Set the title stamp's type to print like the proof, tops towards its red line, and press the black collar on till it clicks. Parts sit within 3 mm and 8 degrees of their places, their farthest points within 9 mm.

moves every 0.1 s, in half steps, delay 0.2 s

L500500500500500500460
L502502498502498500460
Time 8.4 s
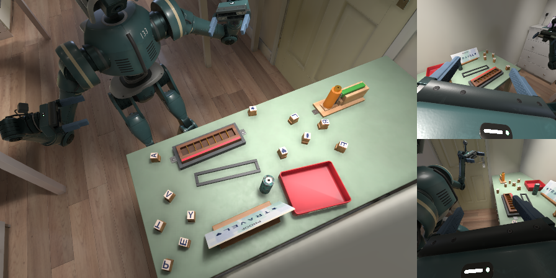C561 R387650371591512540541490409110e324710383 L508633433471515406408523532110e515694514

L505506495504498500460
L513520488508492501460
L523536477516486500465
L534562466526480501500
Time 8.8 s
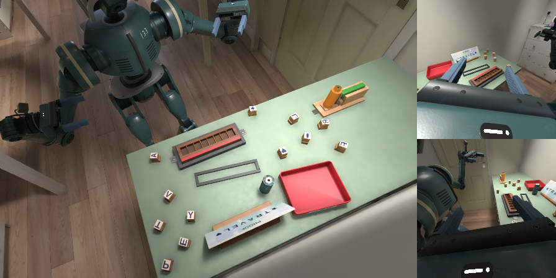C561 R387650371591512540541490409110e324710383 L509634432472517405408522531082e515693514

L543590458532476502500
L549616454537472504500
L549634454537472504500
L549644456537474505500e495504509
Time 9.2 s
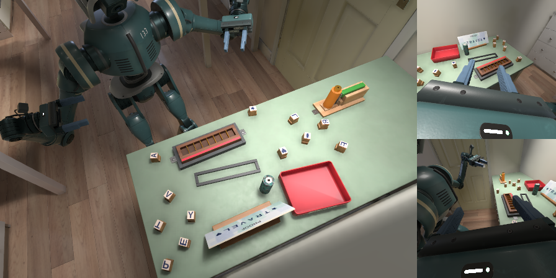C561 R387650371591512540541490409110e324710383 L517650425486535407403516521051e515691518

L549648458535474508500e497508494
L547638458535474510500e507504477
L545622458535474510500e513504458
L541596461533478510500e515506442
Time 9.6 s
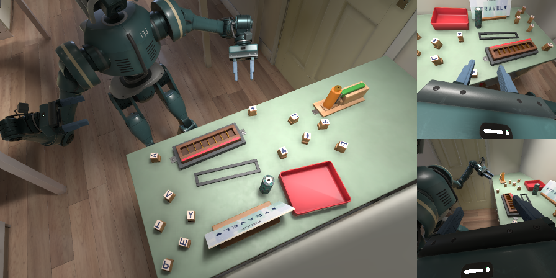C561 R387650371591512540541490409110e324710383 L527680415500558419400508505051e514691520

L536570467529482508500
L525542477521486507500
L514522486511492505500
L507508493504496501500
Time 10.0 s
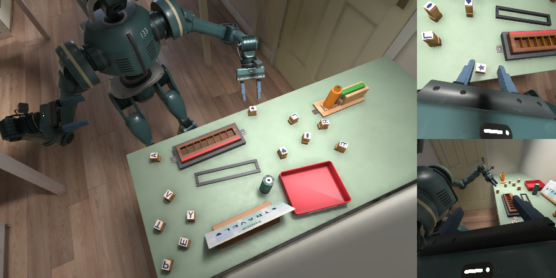C561 R387650371591512540541490409110e324710383 L534698408506575434400501492051e517692510

L502502498
hold
hold
hold
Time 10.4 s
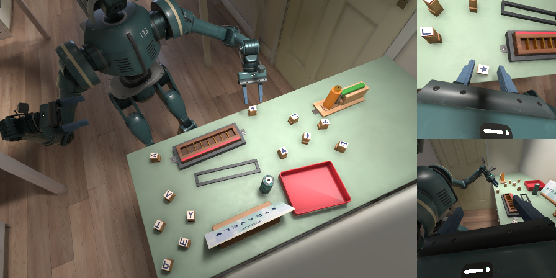C561 R387650371591512540541490409110e324710383 L536700406507578437401500489051e518692506

L502502498500500500494
L501508496
L503520494
L503534492
L503544494
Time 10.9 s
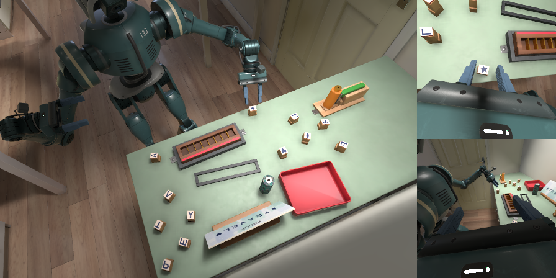C561 R387650371591512540541490409110e324710383 L536701406507578437401500489045e518693506

L502546498
L500538500
L500526500500500500478
L500516500
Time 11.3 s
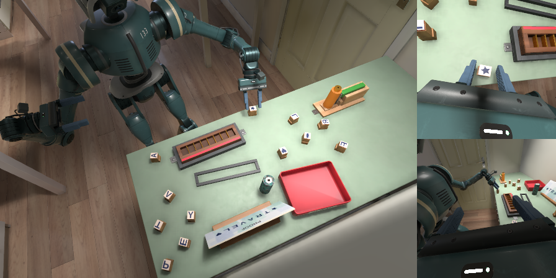C561 R387650371591512540541490409110e324710383 L536709405507578437401500489045e516695507

L500508500
hold
hold
hold
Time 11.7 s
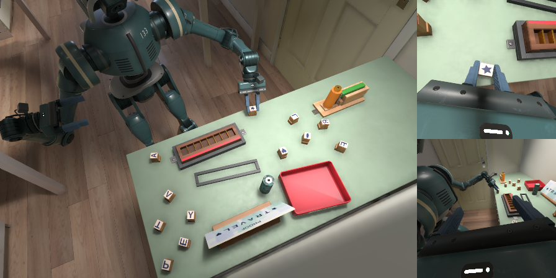C561 R387650371591512540541490409110e324710383 L536713405507578437401500489029e515697508

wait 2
L494490497500502500500
L485474490500508500500
L460444473500522500500
L436420456500536500500
L412418438500550500500
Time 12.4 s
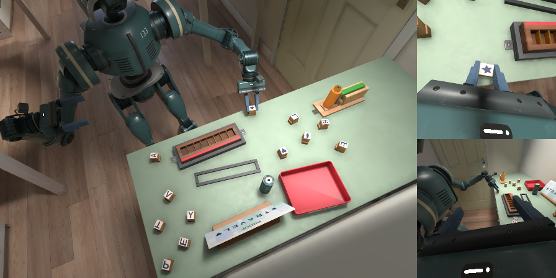C561 R387650371591512540541490409110e324710383 L535711404505578437400500492029e515696507

L397432430500560502500e509486392
L390460427500564500500e496494390
L390484427500564500500
L390498427500562500500
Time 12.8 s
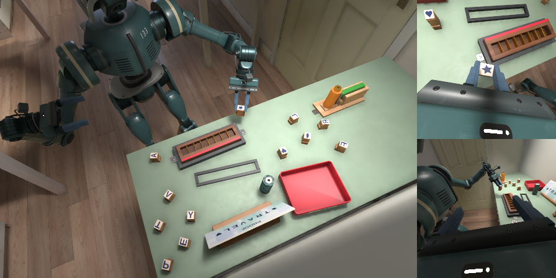C561 R387650371591512540541490409110e324710383 L518695392484578439403500525029e519692489

L392500429500562500500
L392502429500562500500
L397500432500562502500
L408500441500554500500e452474403
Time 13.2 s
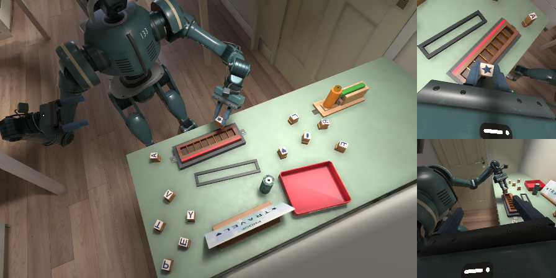C561 R387650371591512540541490409110e324710383 L495693377459578453425500566029e515690467

L425500451498544500500
L452500470498528500500
L476500485500516500500
L493500495
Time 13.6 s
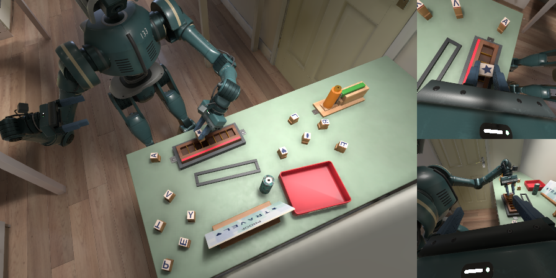C561 R387650371591512540541490409110e324710383 L475693365443578473456500590029e506684447

hold
hold
hold
hold
L496500499
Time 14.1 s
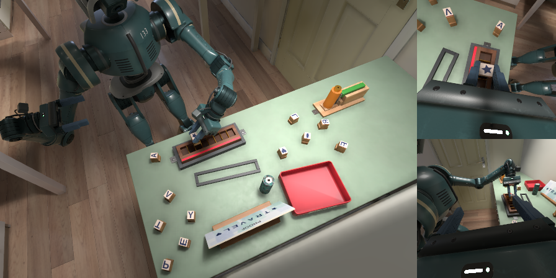C561 R387650371591512540541490409110e324710383 L472693363441578477463500593029e504683444

L489500495
L472500489
L460500483
L451508480498500500500
L453518482
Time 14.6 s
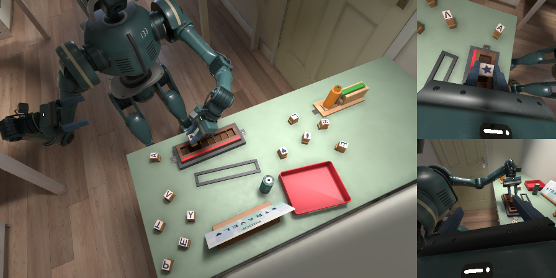C561 R387650371591512540541490409110e324710383 L468693361441578477463500593029e503683443

L466532488
L481538492
L494528497
L500514498
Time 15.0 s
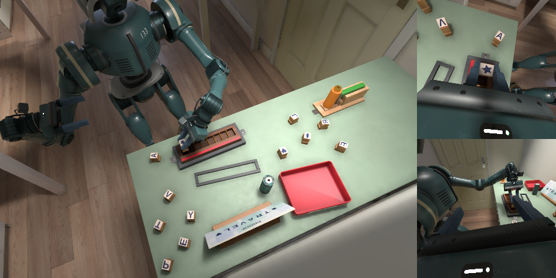C561 R387650371591512540541490409110e324710383 L460698358441577476462500593029e499685440

hold
hold
hold
L500500502
